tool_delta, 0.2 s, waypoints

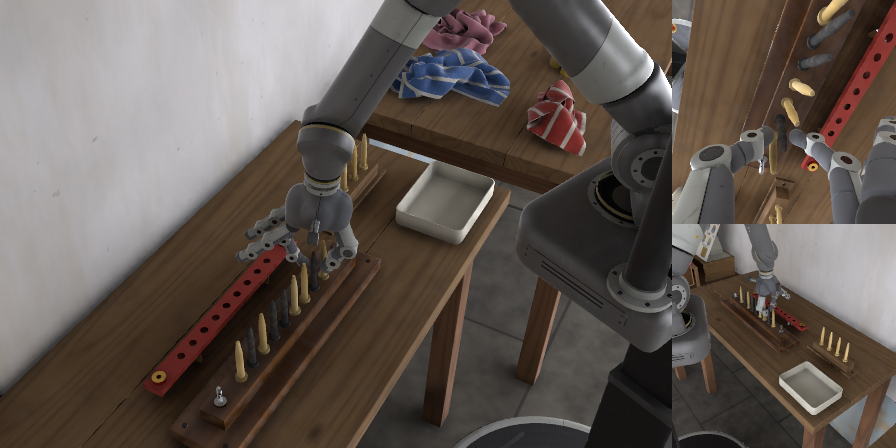R -32 1021 1065, -9 100 1, -98 -9 16, 19, tips 0 -26 175, 30 121 160, 0 17 176, -30 121 161. Base. Camera 1965, 1 66 75, 100 -1 0

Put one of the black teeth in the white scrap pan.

R500500506500500500508t500499501i500503497m500507503r500504496 B500500500
